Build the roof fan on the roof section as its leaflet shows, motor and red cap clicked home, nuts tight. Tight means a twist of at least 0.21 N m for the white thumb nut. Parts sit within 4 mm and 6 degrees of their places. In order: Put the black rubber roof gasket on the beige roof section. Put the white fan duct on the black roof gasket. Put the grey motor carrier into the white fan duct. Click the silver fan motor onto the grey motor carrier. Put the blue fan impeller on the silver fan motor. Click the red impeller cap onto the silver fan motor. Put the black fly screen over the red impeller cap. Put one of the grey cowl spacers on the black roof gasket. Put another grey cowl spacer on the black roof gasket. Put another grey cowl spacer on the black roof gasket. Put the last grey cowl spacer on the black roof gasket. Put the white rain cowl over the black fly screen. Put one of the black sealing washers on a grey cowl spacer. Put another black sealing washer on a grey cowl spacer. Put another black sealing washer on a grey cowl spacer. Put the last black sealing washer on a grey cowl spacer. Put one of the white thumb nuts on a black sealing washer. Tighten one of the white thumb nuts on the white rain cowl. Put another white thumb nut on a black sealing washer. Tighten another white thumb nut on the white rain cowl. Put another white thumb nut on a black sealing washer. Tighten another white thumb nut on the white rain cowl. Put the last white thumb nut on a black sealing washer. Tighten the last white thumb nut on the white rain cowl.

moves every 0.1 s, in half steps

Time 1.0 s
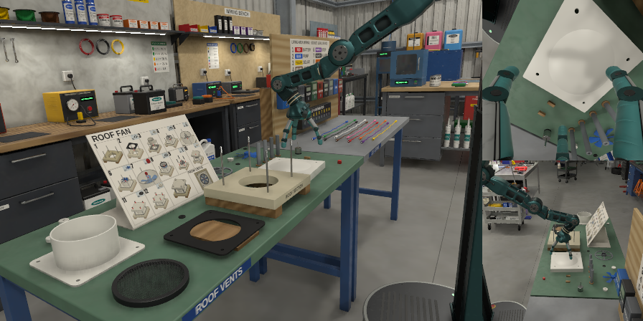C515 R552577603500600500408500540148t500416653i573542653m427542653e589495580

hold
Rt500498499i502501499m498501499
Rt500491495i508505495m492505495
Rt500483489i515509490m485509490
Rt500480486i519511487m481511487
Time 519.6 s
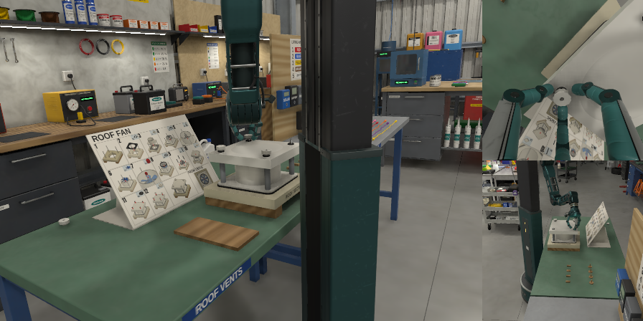C515 R501560556500600500474500404035t500475652i522513652m477513652e499526477

R502500500500502502500t500504500i496498500m504498500
R500500500500550502500t500505500i495497500m505497500
R500502500500584500500t500504498i495497497m506496497
R500500500500594498500t500514493i481489489m520489489
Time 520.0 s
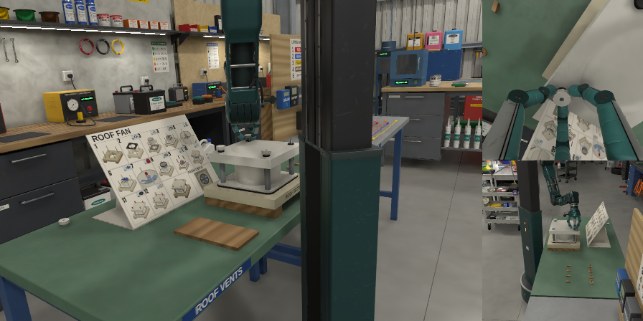C515 R501560556499600500447500415026t500479653i517510653m481511653e497525479

R500500500498594500500t500523487i470483479m531482479
R500500502498594500500t500526485i468481476m534480475
R502498500500594500500t500526485i468481475
R502498500500594498500
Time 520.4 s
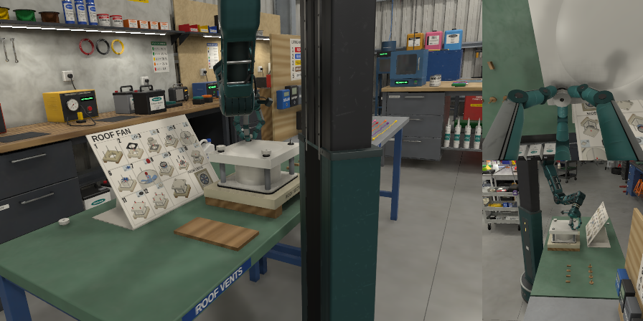C515 R501560556499600500404499471022t500480651i516509651m482510652e494520487

R502498502498578498500t500515493i481489489m520488489
R502498502498544500500t500501499i498499499m502499499
R504498501500500500500t500499500i501500500m499500500
R502498500500450500500t500498500i501500500m499501500
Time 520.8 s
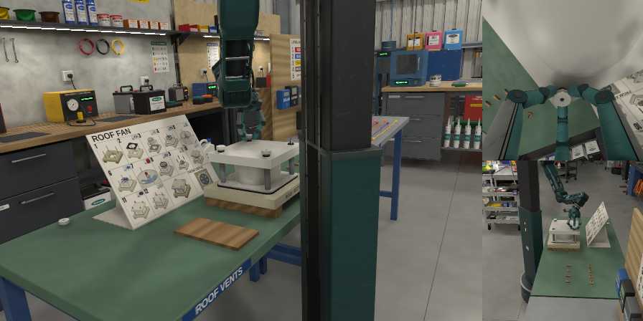C515 R501560556500600500400500506025t500479651i517510652m481511652e493517493

R502498500500416502500t500498500i501500500m499501500
R502500500500404502500t500497500i501500500m498501500
R502500498502404500500t500497500i502501499m497502499
R500500498502406500500t500499500
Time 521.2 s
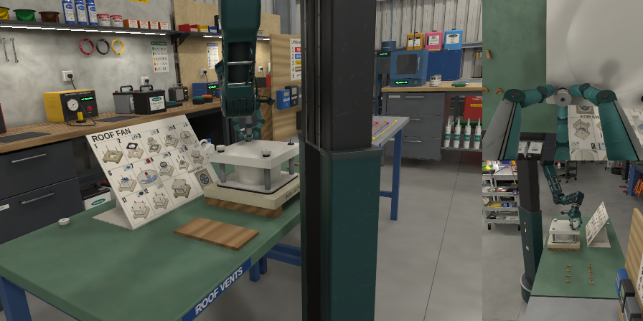C515 R501560556499600499415499448030t500476651i519511652m479512653e495523483

R500500500500406500500m499501500
R500500500500406500500t500499500i503502500m499501500
R500500500502424500500t500502501i498499501m503498501
R500500500502456500500t500503501m508495500
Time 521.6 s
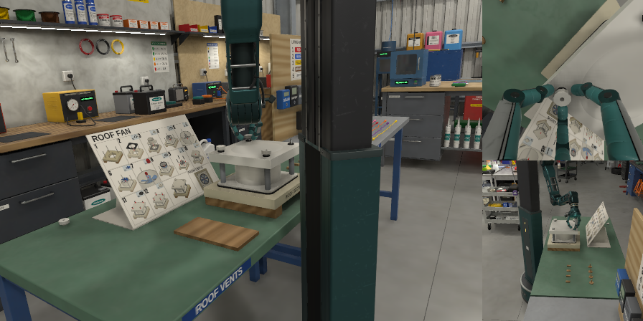C515 R501560556500600499473499404034t500475652i521512652m477513652e499526478

R500500500502502500500m504498501
R500500498500552500500t500504500i496498500m502499500
R500502498498584500500t500503498i496497498m506497497
R500502500500594500500t500514493i483490490m520489489
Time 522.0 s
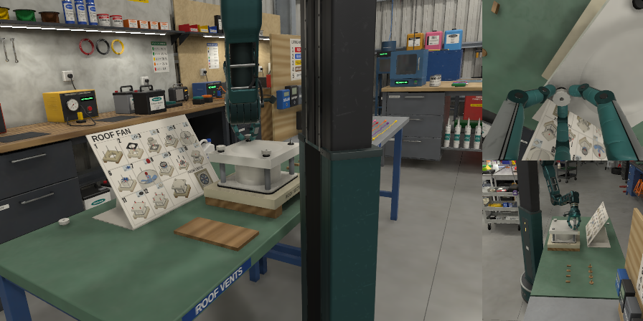C515 R501560556500600499447499415026t500478653i518510652m481511653e497525479

R502500500500594500500t500524487i472484480m531482479
R502498500500594500500t500527484i469482476m534480474
R502498500500594500500t500526485i469482477m534481475
R502498500498594498500
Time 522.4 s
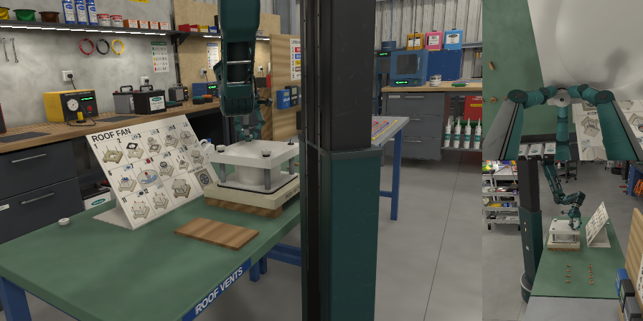C515 R501560556499600500404499471022t500480651i516509651m482510652e494520487

R502496500498578498500t500515493i482489489m520488488
R502496500500544500500t500501499i498499499m502499499
R504498501500498500500t500499500i501500500m499500500
R502498500500448500500t500498500i501500500m499501500
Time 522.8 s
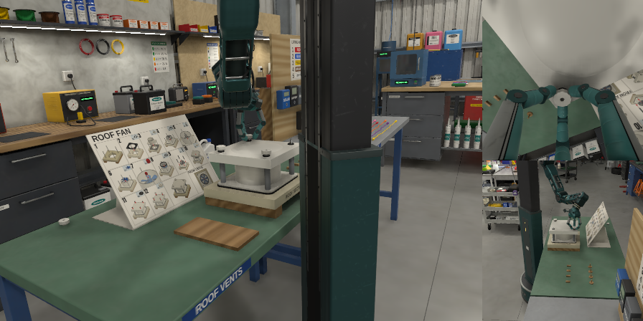C515 R501560556500600500400500504026t500479651i518510652m481511652e493517492

R502498500500416502500t500498500i501500500m499501500
R502500500500404502500t500497500i501501500m498501500
R502500500500404500500t500497500i502501499m498501499
R500500500502406500500t500499500
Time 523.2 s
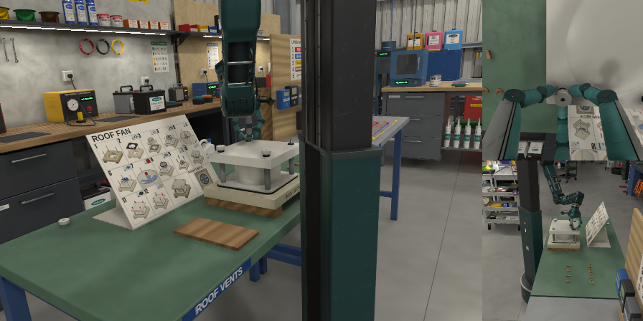C515 R501560556500600499419499441031t500476651i519511652m479512652e495523484

R498500498502406500500
R500500498502406500500t500499500i502501500m498501500
R500500500502422500500t500502501i499499502m503498501
R502500500502456500500i496498502m505497501
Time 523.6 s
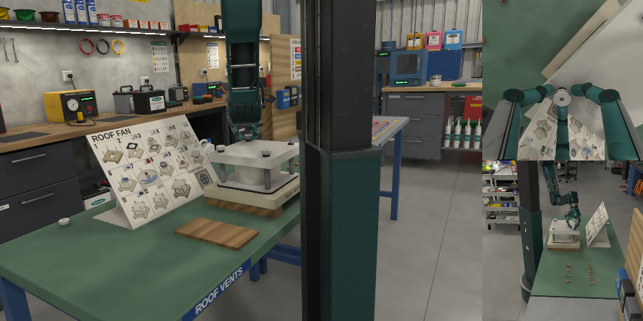C515 R501560556500600500468500405033t500475651i521512651m478513652e499526477

R502500500500502500500t500503501i498499501m503498501
R500500500498552500500t500504500i496497500m500500499
R500502500500584500500t500505500i496498500m500500499
R500500500500594500500t500504498i494497497m508496497
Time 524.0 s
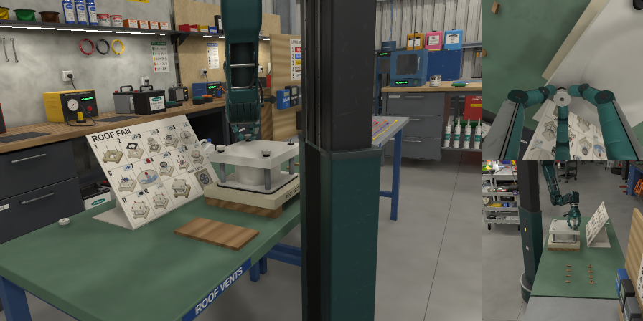C515 R501560556500600499455499411027t500478653i518510653m479512653e497525479

R500500500500594500500t500514493i481489489m521488489
R498500500500594500500t500523486i471483478m532481479
R500498500500594500500t500526485i468482475m534480475
R500498500498594500500i468482475
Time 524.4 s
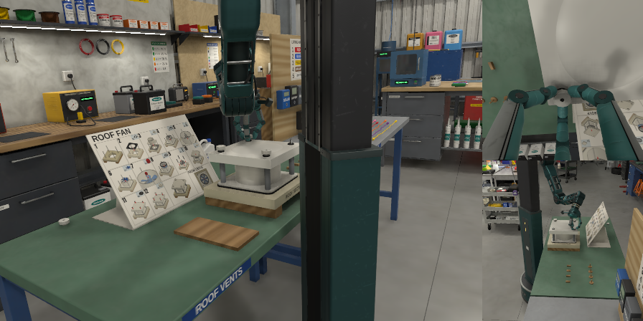C515 R501560556499600500404499471022t500481651i516509651m482511652e494520487

R500498500498576498500t500514493i481489489m520488489
R502498500500544498500t500501500i498499500m502499500
R502498500500498500500t500499500i501500500m499500500
R502498500500448502500t500498500i501501500m499501500
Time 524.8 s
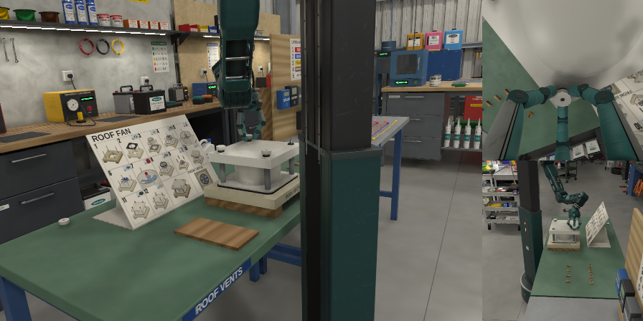C515 R501560556500600500400500504026t500479652i518510653m481511653e493517492

R502500500500416500500t500498499i501501499m499501499
R502500500500406500500t500498500i501501500m498501500
R500500500500406500500t500496500i502501499m497502499
R500500500502406500500t500498501
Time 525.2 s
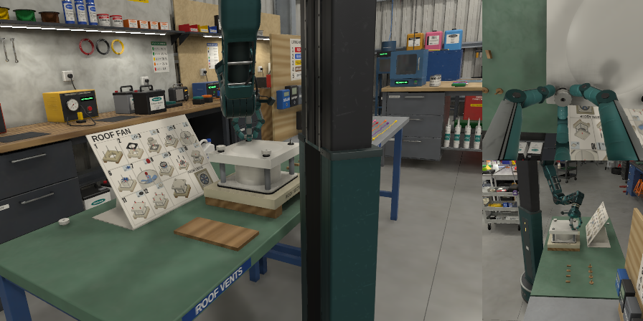C515 R501560556500600499415499448030t500477651i519511652m479512652e495523484

R500500498502406500500t500498500i503502500m499501500
R500500498500406500500t500498501
R500500500500424500500i502501501m500500501
R502500500502462500500i502501501
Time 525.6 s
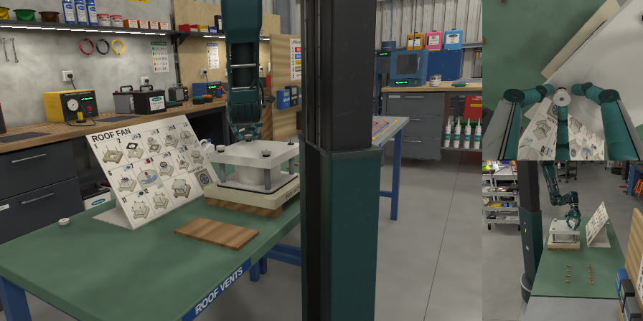C515 R501560556500600499468499405035t500474652i522513652m477513652e499526478

Rt500499500
hold
hold
R500500500500496500500t500505500i495497500m504498500
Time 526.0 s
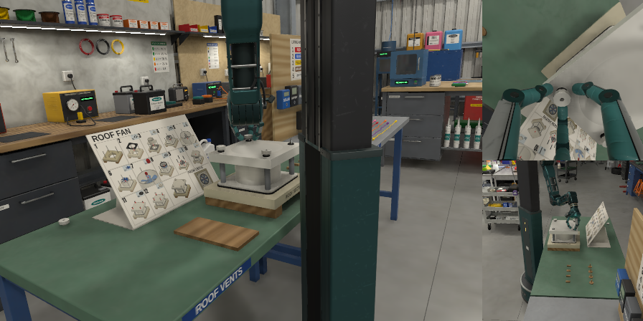C515 R501560556500600500477500403037t500473652i523513653m477513652e499526477

R500500500500500500500
R500500500500536500500t500505500m504497500
R498500500500574500500t500505500i495497500m501500500
R498500500500590500500t500503500i498499500m501499500
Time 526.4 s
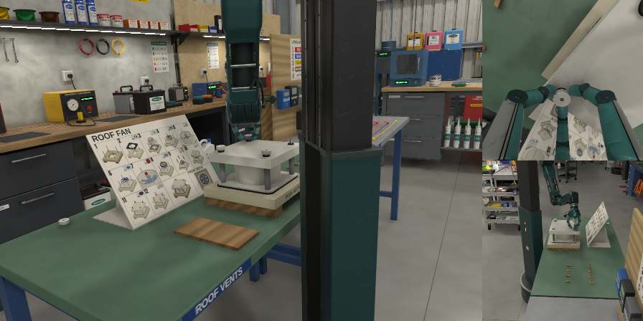C515 R501560556500600500453500412028t500478653i518511653m480512653e497525479

R500500500500594500500t500510495i487492493m514492493
R500500500498594500500t500520489i475486483m526485484
R500500500498594500500t500525485i469482476m532482477
R500498500500594500500t500525486i469482477
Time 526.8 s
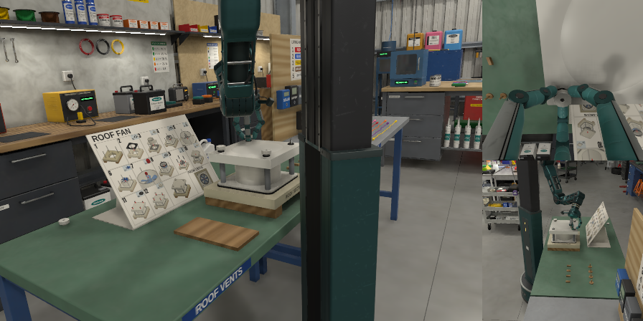C515 R501560556499600500410499456023t500481652i516509652m481511652e494521487

R500498500500588500500t500519490i475486484m525485484
R502496500500558498500t500506497i491495496m509495496
R502496502500518498500t500499500i501500500m499500500
R502498502500468500500t500498500i501501500m499501500
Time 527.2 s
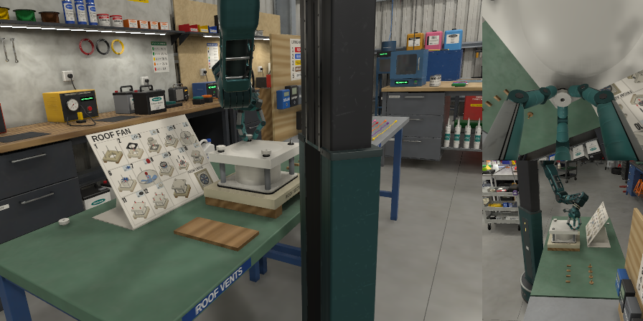C515 R501560556500600500400500507025t500480652i517510652m481511652e493516493

R502498500500426502500t500498500i501501500m498501500
R500500498500408500500t500498500i501500499m498501500
R500500500500404500500t500496500i502501499m496502500
R500500500500404500500t500497500
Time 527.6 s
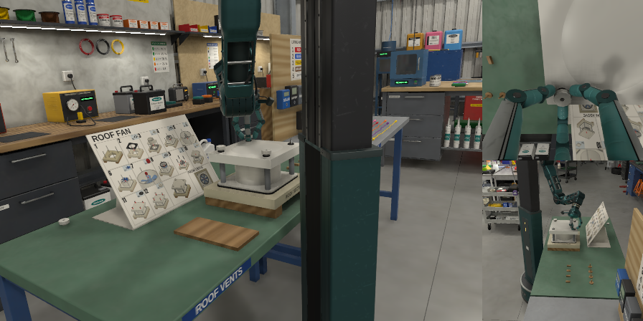C515 R501560556500600499415499447030t500477652i519511652m478512652e494522485

R500500500502406500500i503502500m499501500
R500502498502406500500t500498501i503502501
R502500498500412500500t500501501i499500501m501499501
R502498500500442500500t500504501i497498501m506497501
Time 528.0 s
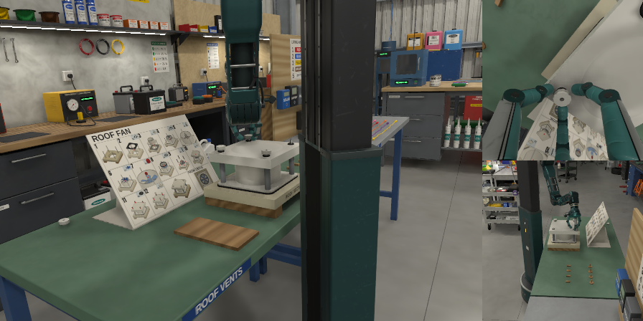C515 R501560556500600499463500407035t500474652i522513652m477513652e498526478

R500500500502482500500t500505500m508495500
R500502498500534502500t500506500i495497500m505497500
R500502498500574502500t500503500i497499500m502499499
R500500500500590500500t500512495i487492493m514492492
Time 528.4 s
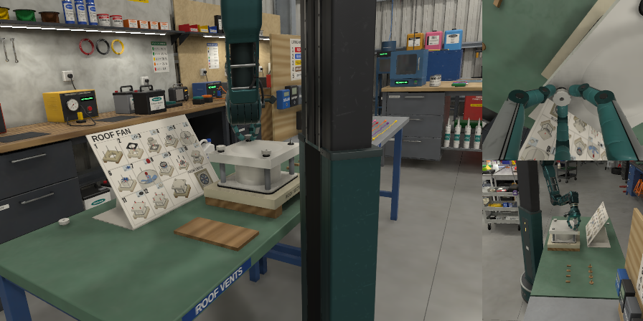C515 R501560556499600499461499408027t500478653i518510653m481511653e498525479

R500500500500594498500t500521489i476486484m526485483
R502500500498594498500t500525486i472484480m530483479
R502498500498594500500t500523487i474485482m529483481
R500498500500594500500t500523486i473484480m530482479
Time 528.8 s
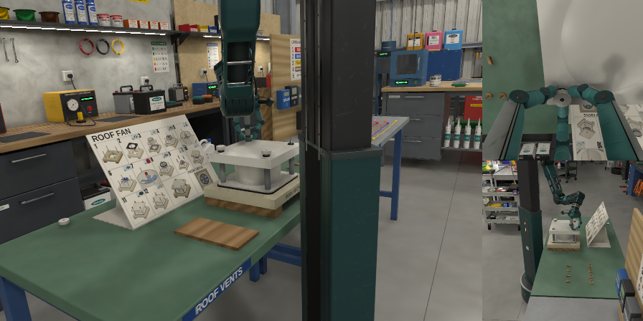C515 R501560556499600500407499464023t500481652i516509651m482510652e494521487

R502498500500588500500t500518490i478487486m524486485
R502496500500558500500t500506497i492495496m509495496
R502496500500520498500t500499500i501500500m499500500
R502498500500468500500t500499500m499501500
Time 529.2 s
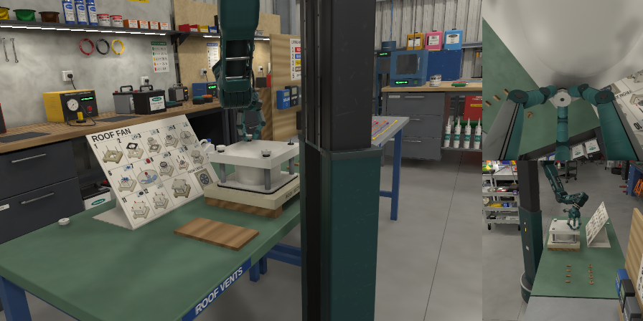C515 R501560556500600500400500507024t500480652i517510652m482511652e493516493

R502498500500426500500t500498500i501501500m498501500
R502498500500408500500t500498500i501501500m498501500
R500500500500404500500t500495500i504502500m496502500
R500502500500406500500i504502500m496502500
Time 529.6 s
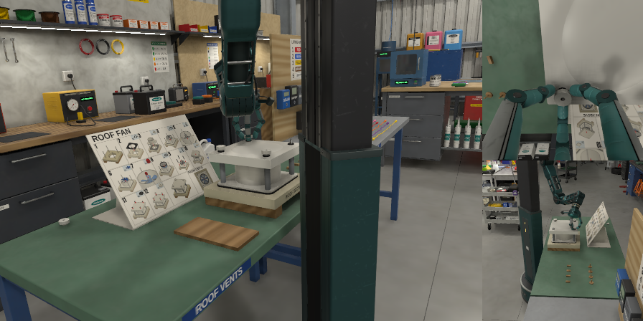C515 R501560556500600499411499455030t500477652i519511652m479512652e494522485

R500502498500406500500m498501500
R500500498502406500500i502501500
R500498500502412500500t500502500i498499500m502499500
R502498500502442500500t500508500i496498500m507496500
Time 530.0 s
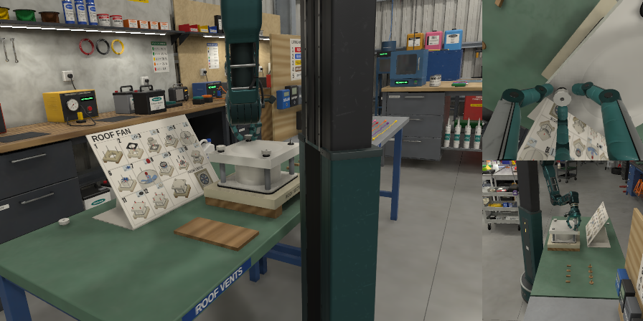C515 R501560556500600500462500407037t500473652i523513652m476514652e498526478

R502500500500482502500t500509500m504498500
R500502498500532502500t500504500i496498500m504497500
R500502498500574500500t500498500i496498500m500500499
R500502498500592500500i496498500
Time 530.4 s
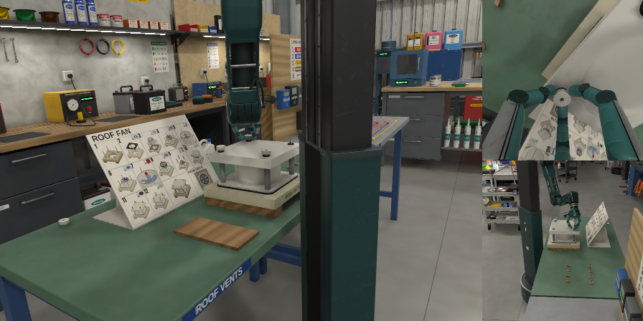C515 R501560556499600500461500408028t500479653i519511652m480512653e498525478

R500500500500594500500t500507498i495497498m507496497
R500498502498594500500t500519492i482490489m521488489
R500498502498594498500t500527486i471483479m533481479
R500498502498594498500t500528484i468482475m535480475
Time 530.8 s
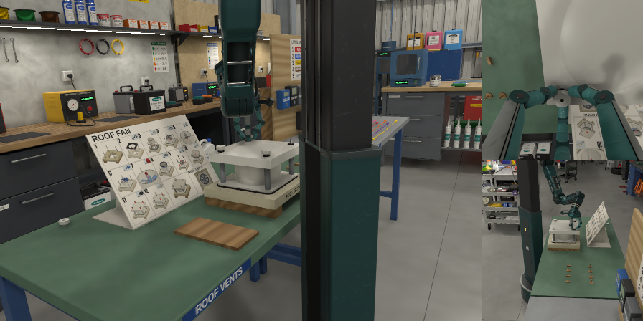C515 R501560556499600500407499464023t500481652i516509651m481511652e494521486

R500498502500588500500t500521489i475486483m527484483
R502496502500558500500t500507497i491495496m509495496
R502496502500520500500t500499500i501500500m499501500
R502498502500468500500t500498500i501501500m498501500
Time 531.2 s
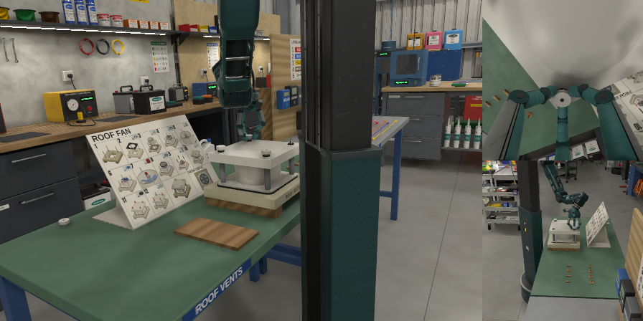C515 R501560556500600500400500507025t500480652i517510652m481511652e493516493

R502498502500426500500t500498500i501501500m498501500
R502500500500408500500t500498500i501501500m498501500
R500500498500406500500t500495500i503502499m496502500
R500500498500406500500i505503500m497502500
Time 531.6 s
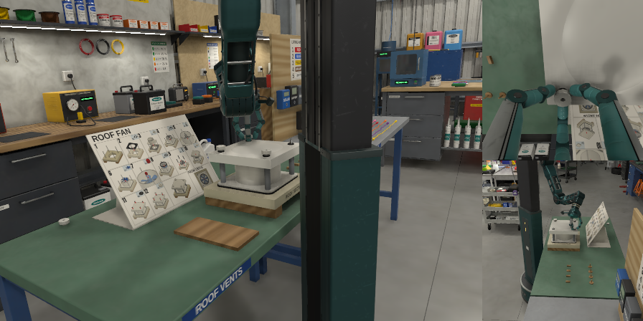C515 R501560556500600499415500447031t500477652i520511652m478513652e494522484

R500500500502406500500i504502500m499501500
R500500500502406502500
R500500498500412500500t500503500i498499500m502499500
R502500500502442500500t500505500i493496500m507496500
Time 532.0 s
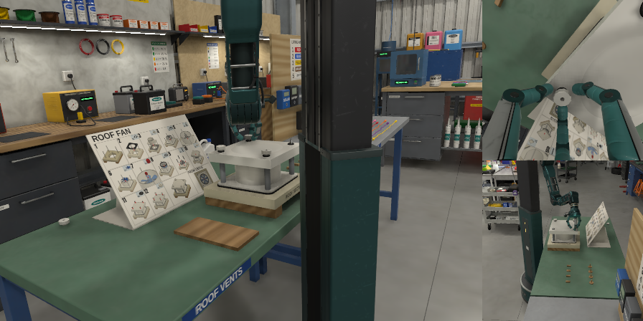C515 R501560556500600499470499405036t500474652i523513652m477513652e498526478

R502500500502482500500i492495500m508495500
R500500498500532500500t500505500i496498500m504498500
R500502498498574500500t500505500i497498500m500500499
R500502500500592500500t500506498i493496497m509495496
